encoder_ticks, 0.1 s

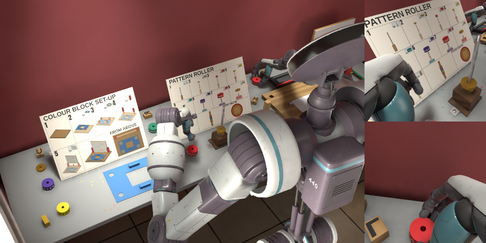R joints 63 31 -56 24 105 -39 -23, 894 -435 26, 5 43 -90, 100 -9 1, 41, tips 21 26 153, 34 89 154, 9 87 154. L joints 16 28 -14 115 49 -74 14, 561 125 142, -15 -39 -91, -94 35 0, 33, tips 23 -21 138, 23 -95 140, 9 -54 92. Torso joints 569. Base. Camera -611 717 1467, 65 -30 -70, -40 -92 2
2767,2396,1407,2318,3246,1608,1790,41,21,26,153,34,89,154,9,87,154,2229,2365,1891,3351,2609,1206,2206,33,23,-21,138,23,-95,140,9,-54,92,569,0,0,2048

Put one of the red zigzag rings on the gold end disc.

2766,2402,1403,2331,3242,1609,1802,26,22,42,150,33,79,152,9,78,151,2229,2365,1891,3351,2609,1206,2206,34,23,-21,138,24,-96,139,9,-54,92,569,0,0,2048
